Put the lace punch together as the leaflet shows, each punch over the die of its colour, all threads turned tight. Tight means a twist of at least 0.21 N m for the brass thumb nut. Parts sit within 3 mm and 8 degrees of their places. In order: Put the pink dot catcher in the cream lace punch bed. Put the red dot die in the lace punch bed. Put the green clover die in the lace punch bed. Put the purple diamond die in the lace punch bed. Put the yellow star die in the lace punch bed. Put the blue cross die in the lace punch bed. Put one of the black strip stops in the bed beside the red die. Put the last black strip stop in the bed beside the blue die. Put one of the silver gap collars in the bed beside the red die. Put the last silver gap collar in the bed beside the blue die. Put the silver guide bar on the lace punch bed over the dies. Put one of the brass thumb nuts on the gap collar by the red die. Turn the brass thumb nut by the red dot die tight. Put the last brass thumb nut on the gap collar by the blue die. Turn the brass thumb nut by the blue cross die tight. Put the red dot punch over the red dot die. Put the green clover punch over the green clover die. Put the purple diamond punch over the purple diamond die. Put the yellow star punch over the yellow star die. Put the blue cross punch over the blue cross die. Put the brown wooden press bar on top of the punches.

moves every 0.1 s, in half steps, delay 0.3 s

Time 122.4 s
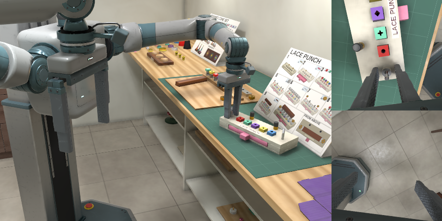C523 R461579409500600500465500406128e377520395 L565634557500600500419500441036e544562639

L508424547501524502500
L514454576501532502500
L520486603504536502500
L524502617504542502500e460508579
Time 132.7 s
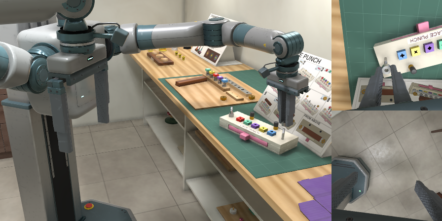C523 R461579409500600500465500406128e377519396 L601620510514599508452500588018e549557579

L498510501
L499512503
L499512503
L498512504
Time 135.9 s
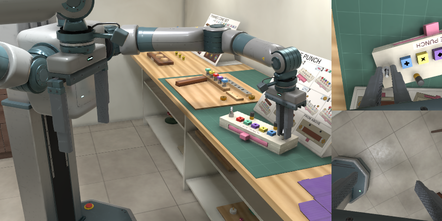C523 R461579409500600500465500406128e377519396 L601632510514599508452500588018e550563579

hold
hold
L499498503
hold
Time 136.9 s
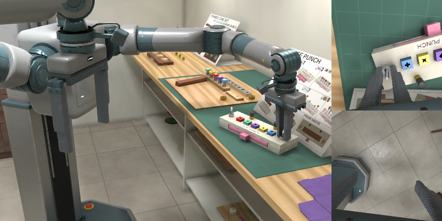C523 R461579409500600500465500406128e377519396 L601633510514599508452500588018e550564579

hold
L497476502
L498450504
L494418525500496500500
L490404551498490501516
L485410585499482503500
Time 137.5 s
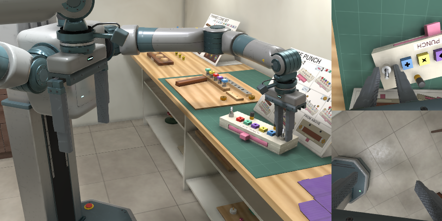C523 R461579409500600500465500406128e377519396 L601633510514599508452500588030e550564579

L480430612498474504500
L476456628498468504500
L476476635498466504500
L475490641498466504500
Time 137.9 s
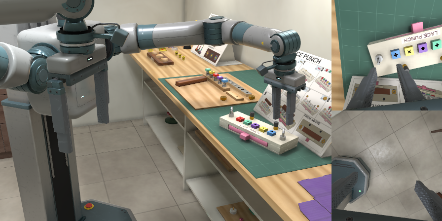C523 R461580409500600500465500406128e377519396 L600618516513599508447500585046e550555586

L475498641499464506500
L476502642499464506500
L478504641498464504500
L480504642498466504500
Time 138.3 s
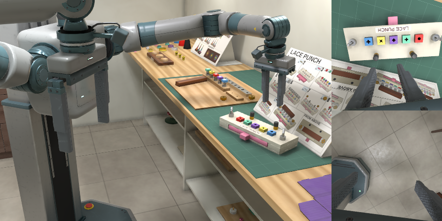C523 R461579409500600500465500406128e377519396 L596612539510599508432501573046e550553609

L480504642498466504500
L482504641496466505500
L484504640498466504500e454508607
L486504641497466502500e449506603
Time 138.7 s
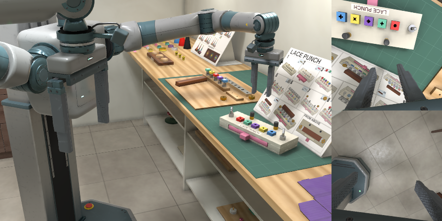C523 R461579409500600500465500406128e377519396 L592613563507599509418501557046e546555631

L488504639497466502500
L491502640497464502500
L494502641497464502500
L497502639497466502500
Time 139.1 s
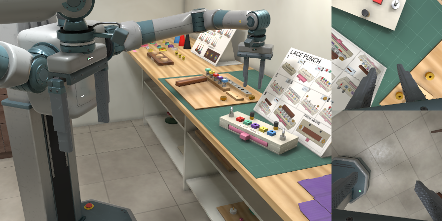C523 R461579409500600500465500406128e377519396 L590614587503600507408500539046e538556651

L499504638498466501500
L502504638498466501500
L502504638497466499500
L502506638497466499500
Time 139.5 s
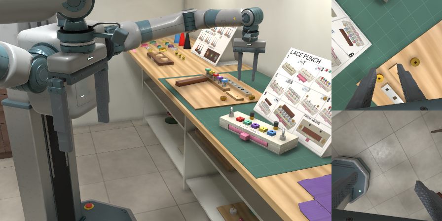C523 R461579409500600500465500406128e377519396 L589614612501600505402500519046e527559667

L502512638497466499500
L502526635497466499500e453510541
L502542628497466499500
L501560608497468499500
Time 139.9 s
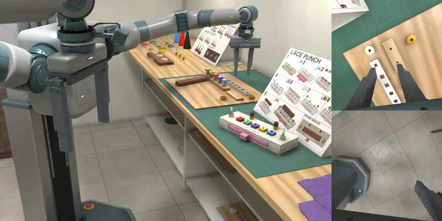C523 R461579409500600500465500406128e377519396 L589615636500600503400500498046e518562677

L501574584499474498500
L501572554499482498500
L500556526
L498532508
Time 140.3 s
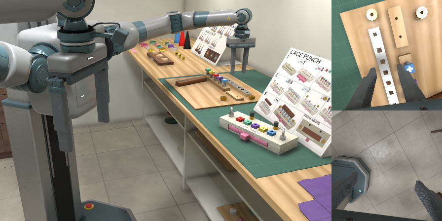C523 R461579409500600500465500406128e377519396 L590622658499600500402499478046e510564684

L498514501
hold
hold
hold
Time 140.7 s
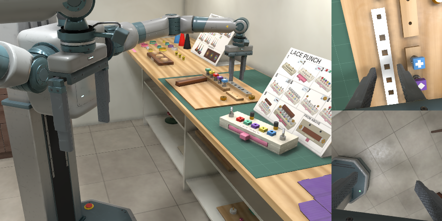C523 R461579409500600500465500406128e377519396 L590633665499600500404499470046e508567686

hold
hold
L498496497
hold
L498496497
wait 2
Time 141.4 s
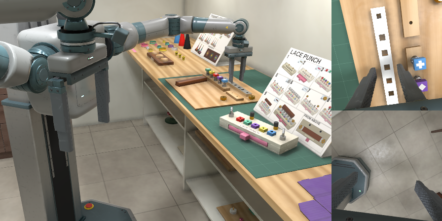C523 R461579409500600500465500406128e377519396 L590634665500600500404500470046e508567686

hold
L497514499
L497528502502498499500
L497536502
L497532502
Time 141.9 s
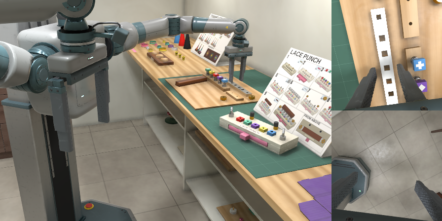C523 R461579409500600500465500406128e377519396 L590633664500600500404500470046e508567686

L497522499
L497516499
hold
hold
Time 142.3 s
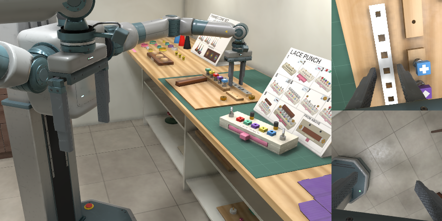C523 R461579409500600500465500406128e377519396 L590639665500600501405500470046e508568686

hold
L500498500500500500460
L499498498500500500460
L499498498500500500460
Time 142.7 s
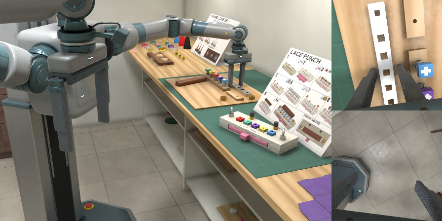C523 R461579409500600500465500406128e377519396 L590641665500600501405500470046e508569686

L497498499500500500490
L497492499500500500490
L496470498500500500490
L496444490
L490416469
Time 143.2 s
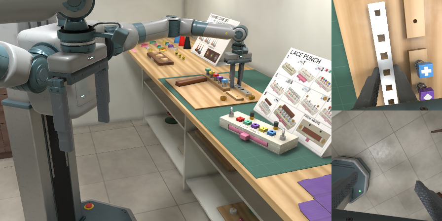C523 R461579409500600500465500406128e377519396 L590641665500600501405500470030e508569686

L481406443500496500500
L474414413500494500500
L466434394500492500500e515476486
L462456380500492500500e523484483
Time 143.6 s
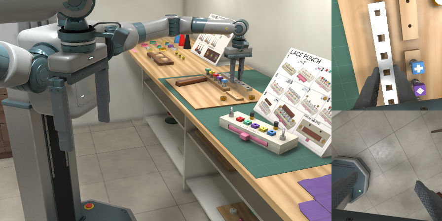C523 R461579409500600500465500406128e377519396 L589632662500600501405500469030e508568686

L462470375500490500500e525488480
L462482371498490501500e534490472
L462492371498490501500e540490466
L465492369498492501500e544490461
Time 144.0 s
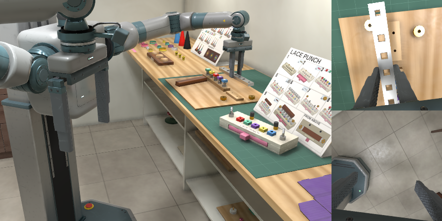C523 R461579409500600500465500406128e377519396 L584621644501600501406501465030e509564685

L468494369498492501500e552488451
L474494368498492501500e557486443
L478494367498490501500
L486494368500490500500
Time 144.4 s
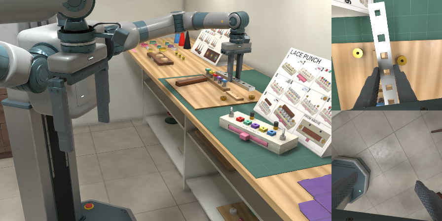C523 R461579409500600500465500406128e377519396 L578620621501600501409501459030e515563680

L492492366500490500500
L497494367500492500500
L500494368497492499500
L505494369497492499500e560486399
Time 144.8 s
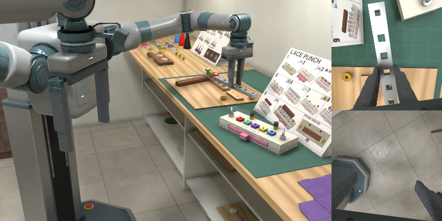C523 R461579409500600500465500406128e377519396 L575619598500600501411501454030e526560669

L510494369497490499500e557484391
L514492368499490498500
L517494369499490498500
L520496370499492498500
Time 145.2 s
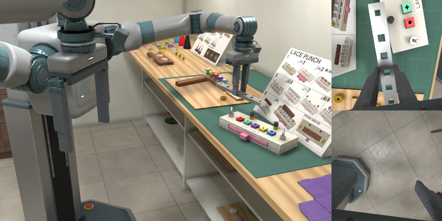C523 R461579409500600500465500406128e377519396 L576619575500600501414500449030e537559653

L519498372499492498500
L518500382499492498500
L515504396499492498500
L512506424
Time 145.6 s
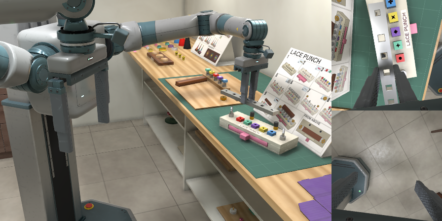C523 R461579409500600500465500406128e377519396 L579619552499600501417500444030e546557632

L507510451
L503506479
hold
hold
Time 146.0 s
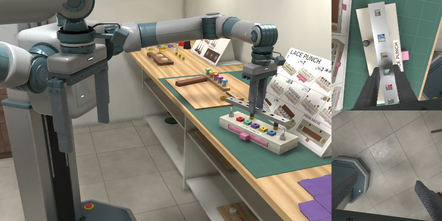C523 R461580409500600500465500406128e377519396 L582620534500600501419500441030e550557614

hold
L498496501
hold
hold
hold
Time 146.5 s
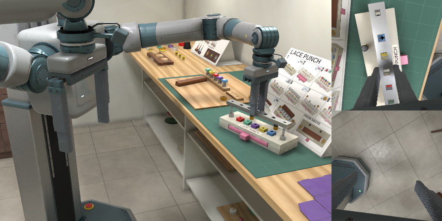C523 R461579409500600500465500406128e377519396 L582621532500600500419500441030e551557611

L499498506
hold
hold
L499496503
hold
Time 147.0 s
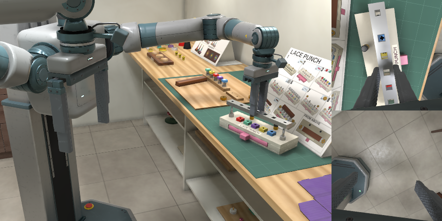C523 R461579409500600500465500406128e377519396 L582621533500600500419500441030e551557611

hold
L499498503500498500500
L498500504
L498502504
L498506504
L499508503
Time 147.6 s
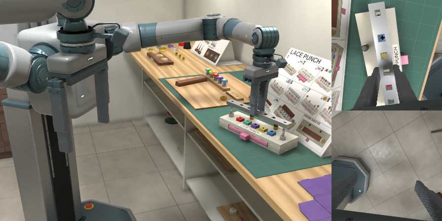C523 R461579409500600500465500406128e377519396 L583621533500600500420500440030e551557611

L498512501
L498512501
L498512501
L499510503
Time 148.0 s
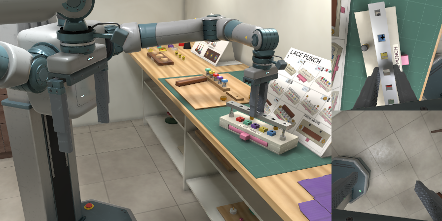C523 R461579409500600500465500406128e377519396 L583623533500600501420500440030e551558612

L499510503
L499510503
L500508500
L500506500
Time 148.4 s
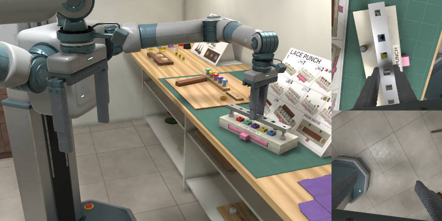C523 R461579409500600500465500406128e377519396 L583625533500600501420500440030e551560611

hold
L497500502
L496498505
L497498507
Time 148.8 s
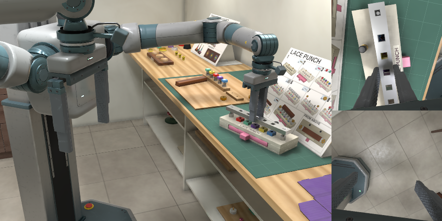C523 R461579409500600500465500406128e377519395 L583627533500600501420500440030e551561611

L499498506
L502498503
L501498502
L500498500
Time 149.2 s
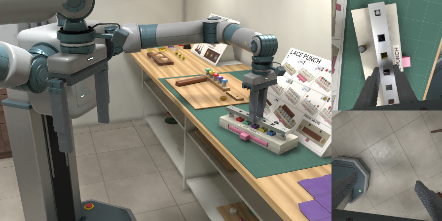C523 R461580409500600500465500406128e377519396 L582628533500600501420500440030e551561612

L496498498
L494500499
L496502500
L499504503
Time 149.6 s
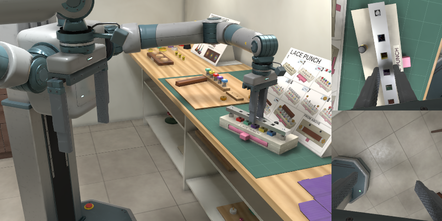C523 R461579409500600500465500406128e377519395 L583628533500600501420500440030e551561612

L499506503
L499508503
L499510503e501502494
L499512503e501502494
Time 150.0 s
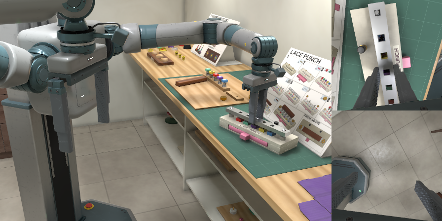C523 R461579409500600500465500406128e377519396 L582629533500600501420500440030e551561612

L499508503
hold
hold
L499498503
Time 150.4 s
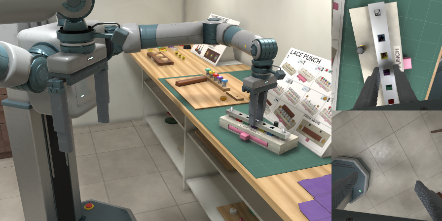C523 R461579409500600500465500406128e377519395 L582631533500600501420500440030e551562612

hold
hold
hold
L499496503
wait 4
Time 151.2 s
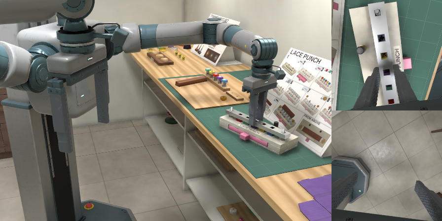C523 R461579409500600500465500406128e377519395 L583631533500600501420500440030e551562612

L498498501500500500516
hold
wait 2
L498490504
L498472504
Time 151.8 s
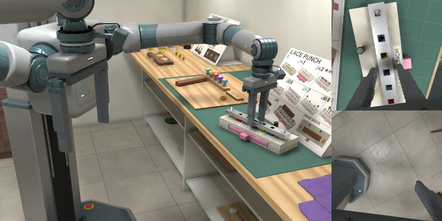C523 R461579409500600500465500406128e377519395 L582630533500600501420500440046e551562611

L496456517499498498500
L492452543499496498500
L487464577500492500500
L482480608498488501500
L480494626498484501500
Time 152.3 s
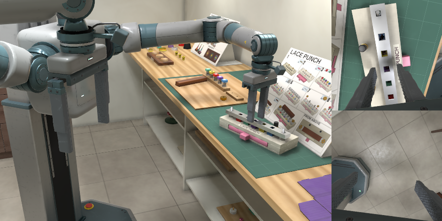C523 R461580409500600500465500406128e377519395 L582626534500600501420501440046e551560612

L478504634500482500500
L477510633501482502500
L477512633501482502500
L477514633501484502500e449508607
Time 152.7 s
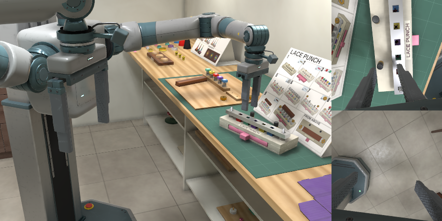C523 R461579409500600500465500406128e377519395 L579623552501600500425500434046e547558628

L477514633501484502500
L477514633501482502500
L477514633501482502500
L477518633501482502500
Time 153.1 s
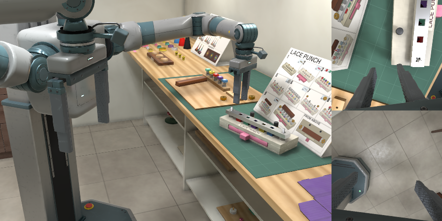C523 R461579409500600500465500406128e377519395 L575625575500600500432500427046e539560649

L477518633500484500500
L478520627500484500500
L479520617500484500500
L482522596501486502500
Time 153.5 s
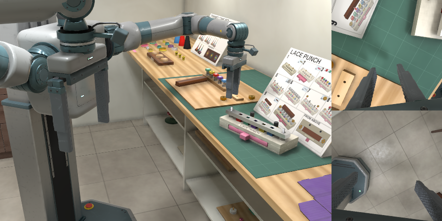C523 R461579409500600500465500406128e377519395 L572628598500600500440500420046e527563667

L487520570
L492516540502496499500
L496508519502498499500
hold
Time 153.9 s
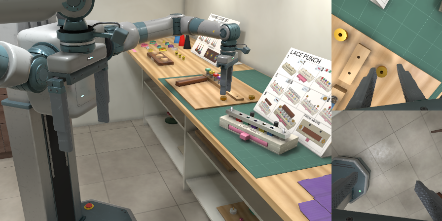C523 R461579409500600500465500406128e377519395 L568632617500600500448499415046e514566681

hold
hold
L499514498e502498499
L499528498e503502498
L497534499e502500496
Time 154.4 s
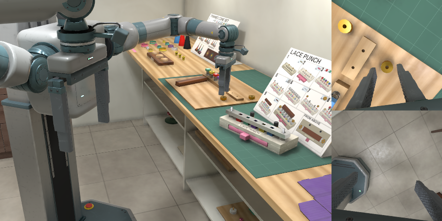C523 R461579409500600500465500406128e377519396 L568634621500600500449500414046e511567684

L498532501e503504498
L498522501
L498514501
L497508499
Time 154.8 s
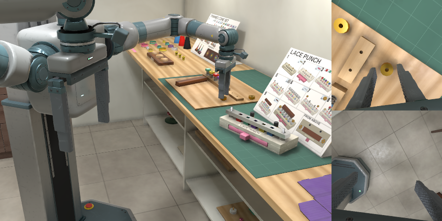C523 R461579409500600500465500406128e377519395 L568638621500600500449500414046e511567684

hold
hold
hold
L498498501500500500460
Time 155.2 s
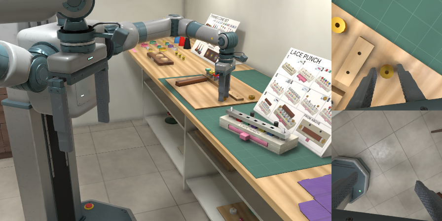C523 R461579409500600500465500406128e377519395 L568641621500600500449500414046e511568684

L498498501500500500460
L498498501500500500463
hold
L499484498
L499462494
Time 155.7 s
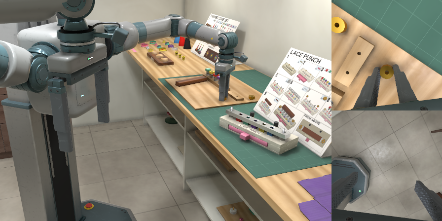C523 R461579409500600500465500406128e377519395 L568641621500600500449500414029e511568683

L498444471500492500500
L495438439500480500500
L494444407500470500500
L494452388500464500500
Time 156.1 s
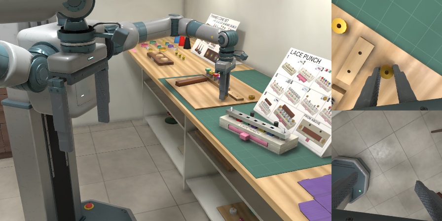C523 R461579409500600500465500406128e377519395 L568638620500600500449500414029e511567683

L493462379500462500500
L492468378500460500500e571474420
L493470375500462500500
L493470375500462500500
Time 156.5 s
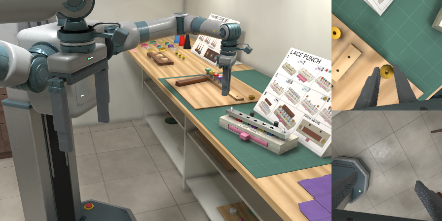C523 R461579409500600500465500406128e377519395 L567629604500600500465500406029e519564677

L491470376498462501500
L491470376497460499500
L492472382499462498500
L493480394499468498500
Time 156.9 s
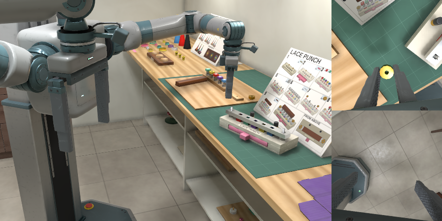C523 R461579409500600500465500406128e377519395 L566624583500600501488501401029e531560662

L495490416500474500500
L496502444498482501500
L497506469e511494472
L497506488499496498500e504496488
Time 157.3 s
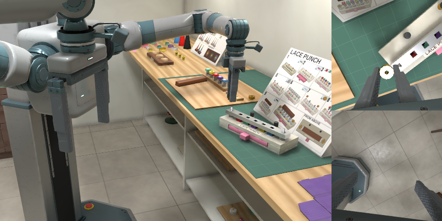C523 R461579409500600500465500406128e377519395 L565620562500600501510501400029e541557645

hold
hold
hold
hold
